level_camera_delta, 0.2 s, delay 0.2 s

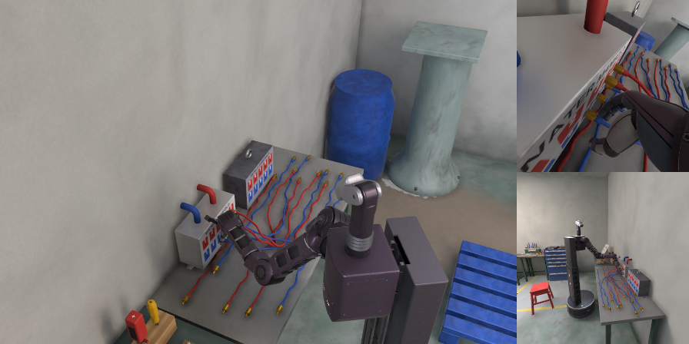R -174 1427 1377, -34 94 -6, 40 20 90, 37, tips 12 16 104, 20 66 105, 5 66 105, -8 34 52, -18 33 47. Base. Camera 1508, -2 62 78, 100 3 0

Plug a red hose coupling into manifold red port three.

R491484454506465503497t500500500i500496501m500496501r500500503l501500502
